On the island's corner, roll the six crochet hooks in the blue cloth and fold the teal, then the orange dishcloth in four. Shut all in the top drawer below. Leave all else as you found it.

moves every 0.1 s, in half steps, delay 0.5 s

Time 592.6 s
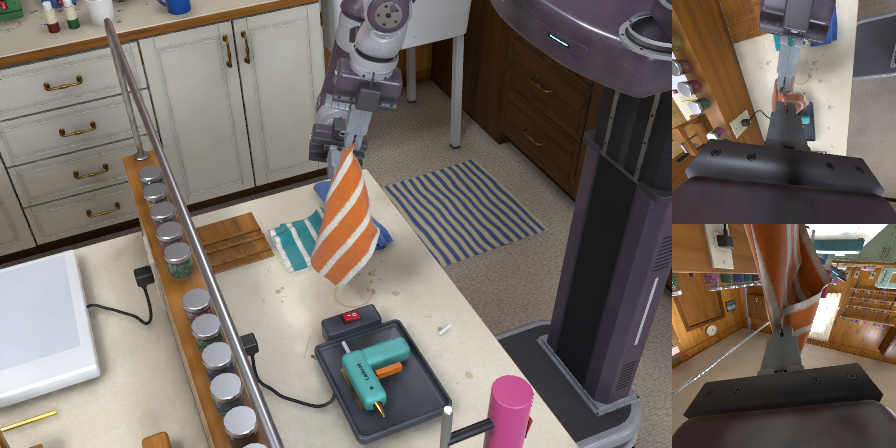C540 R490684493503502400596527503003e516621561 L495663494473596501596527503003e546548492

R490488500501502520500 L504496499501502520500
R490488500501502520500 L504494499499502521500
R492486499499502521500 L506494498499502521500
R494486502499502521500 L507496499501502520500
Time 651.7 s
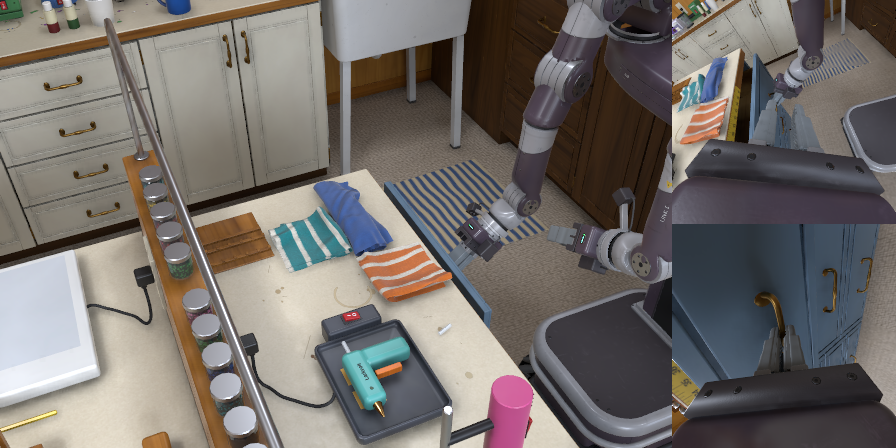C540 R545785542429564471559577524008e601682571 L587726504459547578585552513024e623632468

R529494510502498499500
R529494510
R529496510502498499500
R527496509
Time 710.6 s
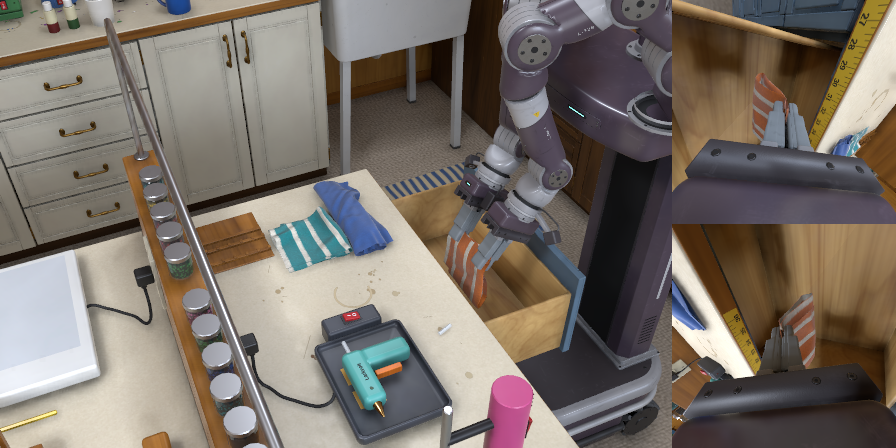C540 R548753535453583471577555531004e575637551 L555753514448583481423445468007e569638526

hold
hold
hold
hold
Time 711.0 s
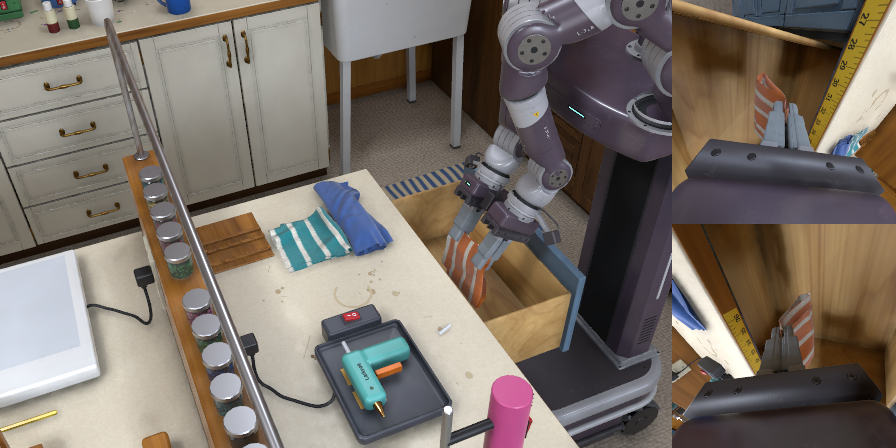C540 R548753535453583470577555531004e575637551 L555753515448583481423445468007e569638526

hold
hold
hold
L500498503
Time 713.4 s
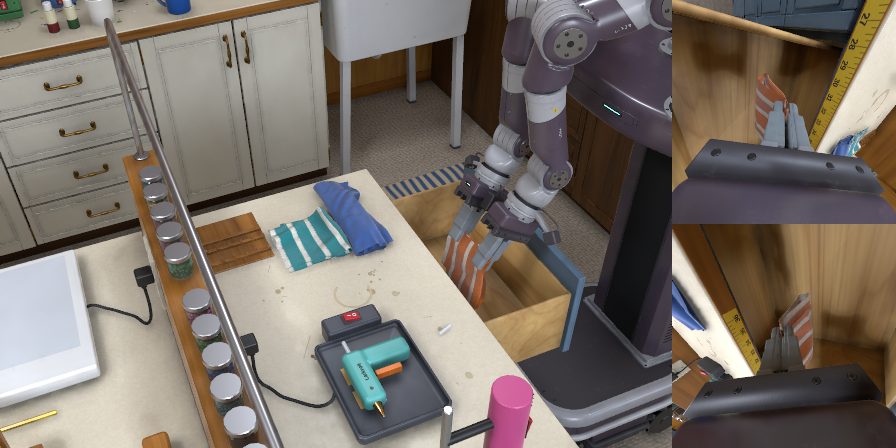C540 R548753535453583470577555531004e578637557 L555753515448584481423445468007e584636526

hold
hold
hold
R500502500 L500502500
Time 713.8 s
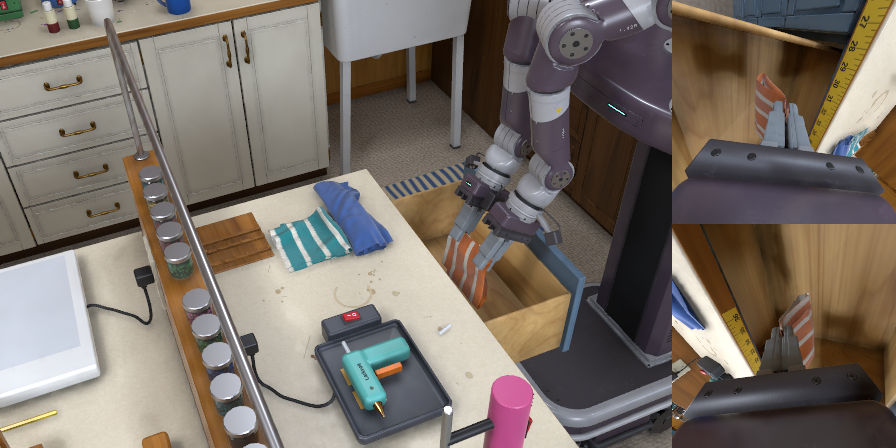C540 R548753535453583470577555532004e579637557 L555753514448583481423445468007e584636525

R496514501499500498500 L496514501
R491528502499498498500 L493528501499500498500
R491536502497498497500 L491536502
R490536500496498498500 L491538502499500498500
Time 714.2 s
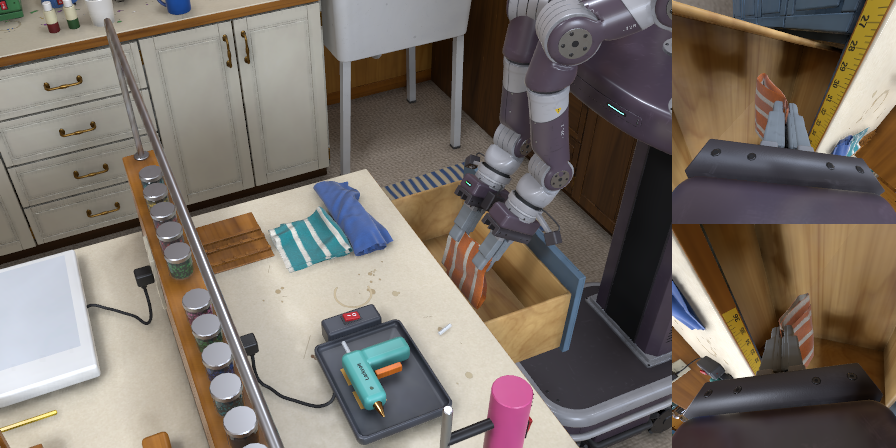C540 R548753535453583470577555532004e579637557 L555753514448583481423445468007e584636525

R490536500496498498500 L491538502497500500500
R490536500 L491536502497498500500
R490538500497498497500 L492536499497498497500
R490538500496496495500 L490538498496498495500
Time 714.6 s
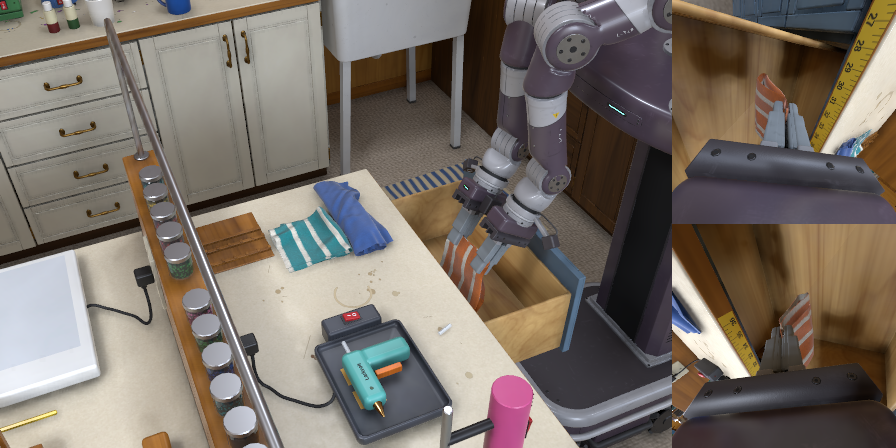C540 R546758535454583469577555532004e576642558 L554757514449584481423445468007e583641525

R489540499496496495500 L489540499496498495500
R489540499496498495500 L489540499496498495500
R492540499496496495500 L489540499496496495500
R492536499496496495500 L490538498498496494500
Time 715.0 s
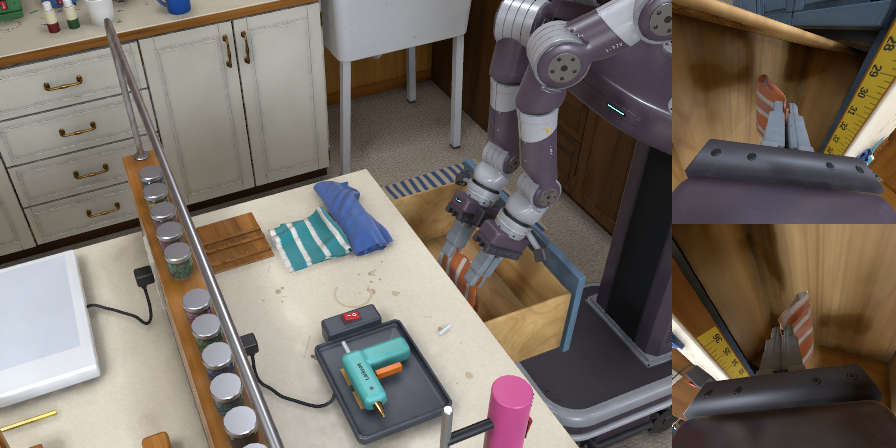C540 R544766535455583467578554531004e573651559 L552766515450584479422445468007e582650527

R494532499498496494500 L493534498498496494500
R497530500498498494500 L499530498497498497500
R500526500498498494500 L503524500497498497500
R505522503 L504522502499500496500
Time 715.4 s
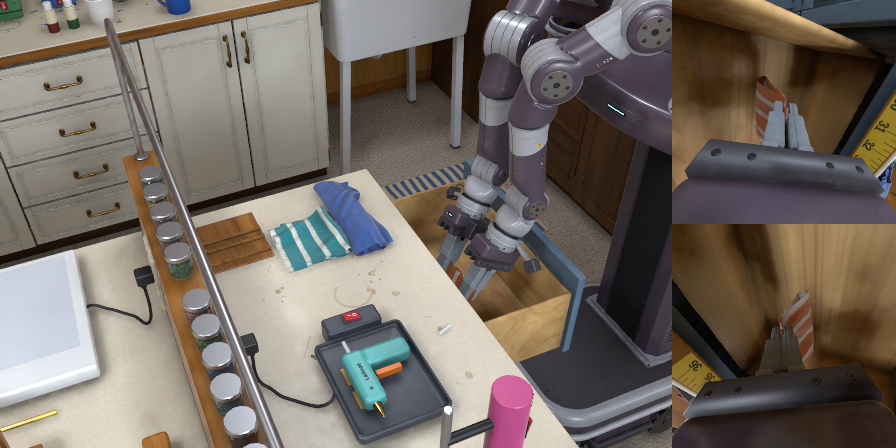C540 R541776534459584464579552532004e570660562 L549775514453585476421448468007e580658528

R508520504501500494500 L508520504501500494500
R510518502501500494500 L511518504
R512518506501500494500 L511516504502500496500
R512516506502500496500 L514516504502500496500
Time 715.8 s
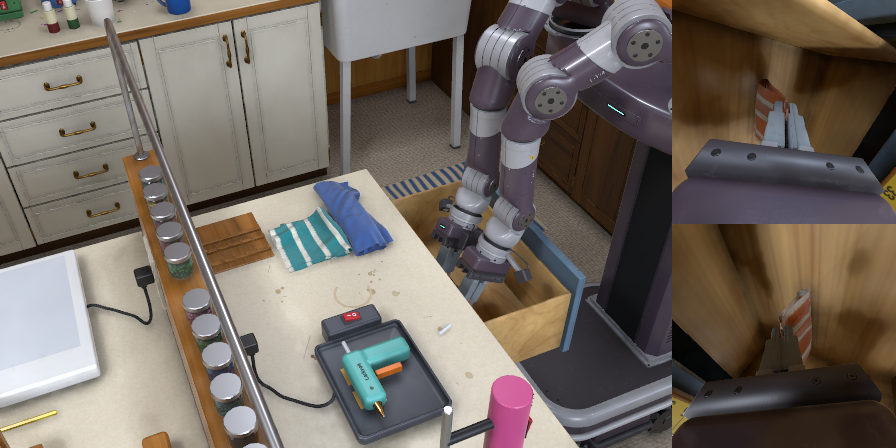C540 R540783534463585461580550533004e568667564 L548783514457586474420450467007e580665529

R515514506502500496500 L514514504502500496500
R515512506501500494500 L515514506501500494500
R515514506501498494500 L515514506501500494500
R515514506501498494500 L513512507502498496500
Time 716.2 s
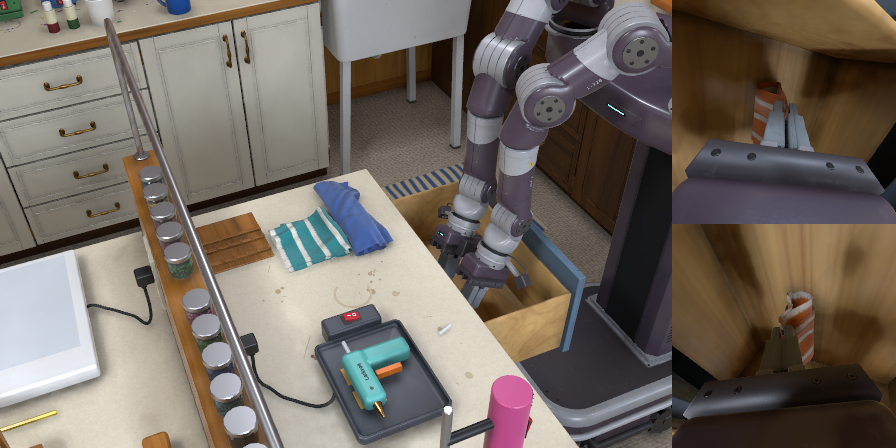C540 R541788534466586461582547533004e568670565 L549788514460588474418453467007e580669529

R514512504501500494500 L515512506502500496500
R515512506502500493500 L515512506501500494500
R515512506503500495500 L515512506502500493500
R516512507503500495500 L515512506503500495500
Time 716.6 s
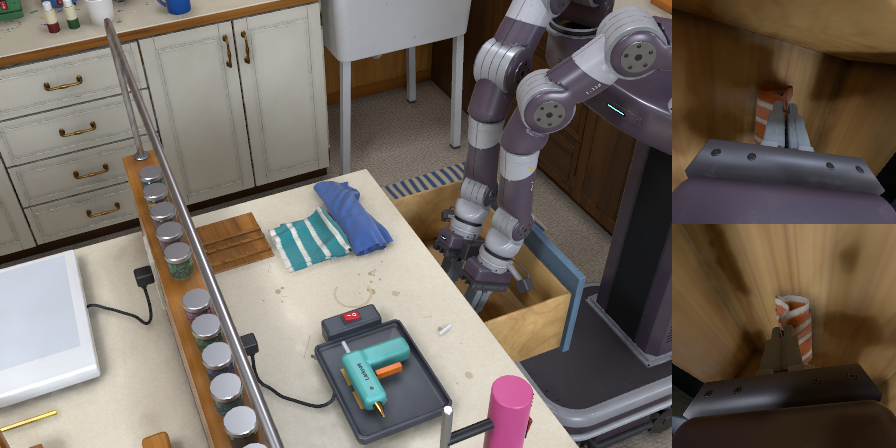C540 R544791535469587462583544533004e569672565 L551791515463589474417456467007e581671529

R516510507502500493500 L515512506503500495500
R516510507502500493500 L518510506502500493500
R518510506502500493500 L518508506502500493500
R518510506502500493500 L518510506502500493500
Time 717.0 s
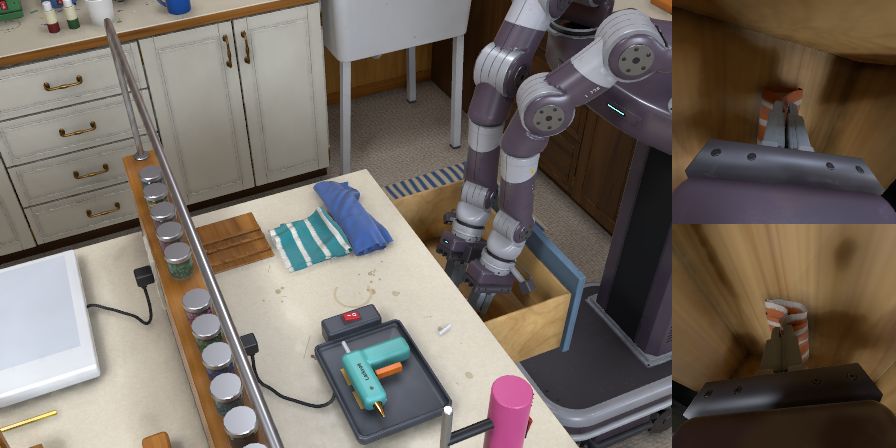C540 R546794536473589463585540534004e569675565 L554794516466591475415459466007e581673530

R518508506502500493500 L518510506503500495500
R518506506 L518508506502500496500
R512504506502500496500 L511502504500500497500
hold
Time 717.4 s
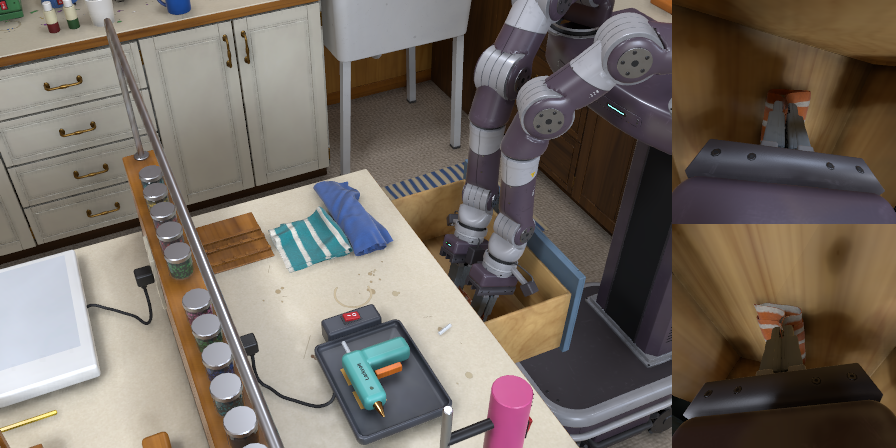C540 R550797538477591465587535535004e569677565 L558797518471593477413465465007e581675530

L501498502
hold
hold
hold
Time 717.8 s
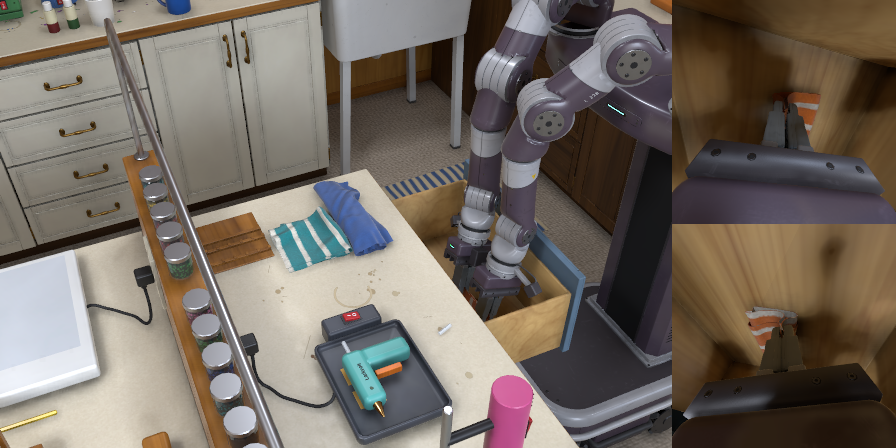C540 R553799539481592466588531535004e570678565 L561799519475594479412469464007e582676531

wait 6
R506498501 L504500502502500499500
R510500502502500499500 L510502502502500496500
R512502506502500496500 L514502504502500496500
R512502506 L512502506502500496500
R512502506502500496500 L512502506502500496500
R514502504502500493500 L514504504502500496500
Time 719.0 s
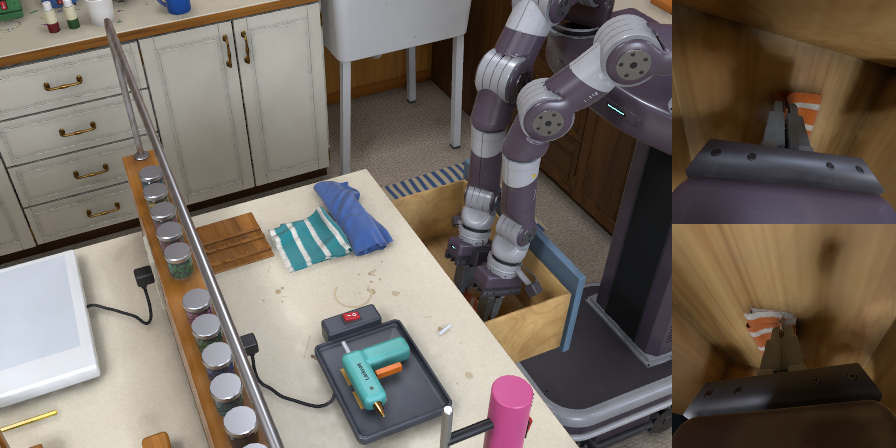C540 R553799539482592466588531535004e570677565 L561799519475595479412469464007e582676531

R512502503 L514504504502500496500
R512502506502498496500 L512502506502500493500
R512504506503498495500 L512502506502500493500
R512504506 L511504504502500496500
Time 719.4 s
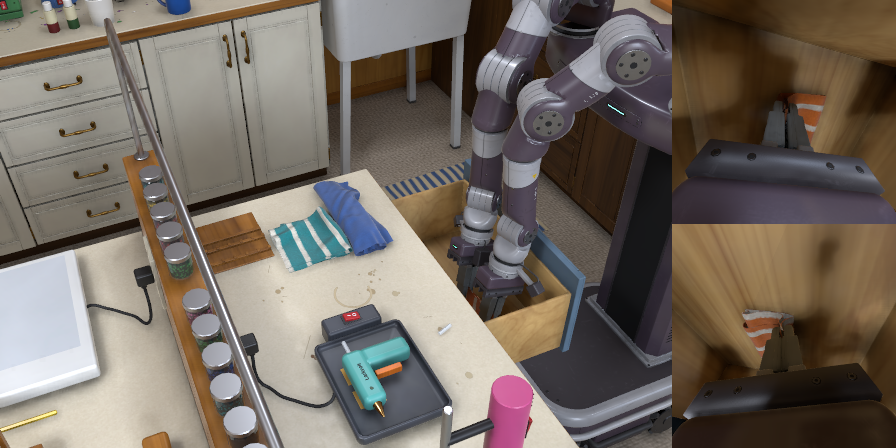C540 R556800540483593467589528536004e570678565 L563800520478596480411472464007e582676531

R514502504502500496500 L511504504502500496500
R514502504501500494500 L512502506
R512504506 L512502506502500496500
R512504506502500496500 L511504504
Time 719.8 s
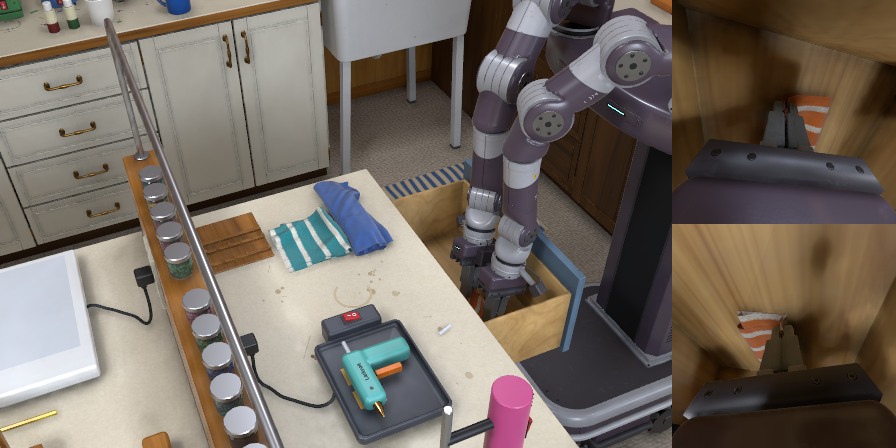C540 R558801541487594469590525537004e570678565 L566801521482597482410477464007e581676531

R512504506502500496500 L512504503502500496500
R511504504502500496500 L512504506
R511502504 L511502504500500497500
R507500502
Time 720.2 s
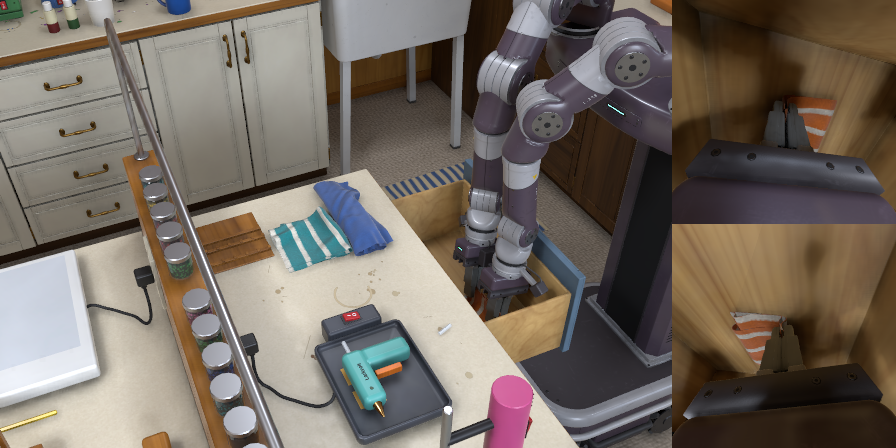C540 R560802542490595470590521537004e570678564 L568802522485597483409479463007e582677531

hold
hold
hold
hold
